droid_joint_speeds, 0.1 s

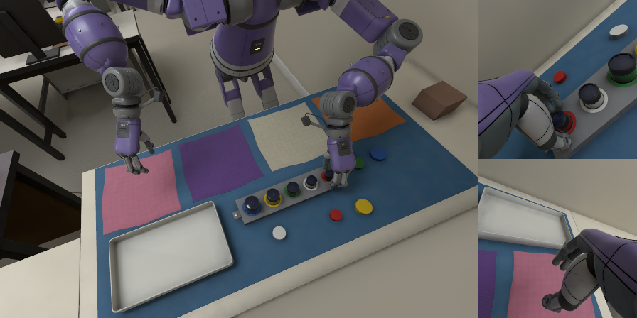R joints 59 124 -63 131 -133 34 -97, 328 -486 138, 0 1 -100, 84 -54 0, 50, tips 15 14 125, 24 79 126, 6 79 126, -10 40 66. L joints 95 28 -87 101 34 -71 70, 548 18 36, 0 1 -100, -99 17 0, 45, tips 15 -17 125, 24 -76 125, 7 -76 125, -10 -40 66. Torso joints 412. Base. Camera 773 -317 674, -52 13 -84, 37 93 -9

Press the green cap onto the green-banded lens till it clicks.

[0.00, 0.00, 0.00, 0.00, 0.00, 0.00, 0.00, 0.48, 0.000, 0.000, 0.000, 0.000, 0.000, 0.000, 0.000, 0.000, 0.000, 0.000, 0.000, 0.000, 0.05, 0.02, 0.04, 0.06, 0.07, -0.08, -0.02, 0.50, -0.001, 0.015, 0.000, -0.010, -0.029, 0.000, 0.000, -0.029, 0.000, 0.000, 0.000, 0.000, 0.000, 0.000, 0.000, 0.00]
